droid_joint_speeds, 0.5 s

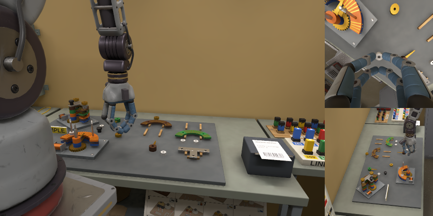R joints -10 31 131 -1 19 41, 636 69 108, 0 0 -100, 86 -51 0, 12, tips 19 -13 146, 18 15 147, -18 6 144, -18 -8 144. Torso joints 498. Base. Camera 84 -312 388, 87 38 -31, 40 -92 1

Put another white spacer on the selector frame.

[-0.39, -0.04, -0.17, -0.02, 0.21, -0.67, 1.00, -0.002, 0.003, -0.001, 0.000, -0.002, 0.000, 0.000, -0.003, -0.002, 0.000, 0.003, -0.002, 0.000, 0.000, 0.000, 0.000]
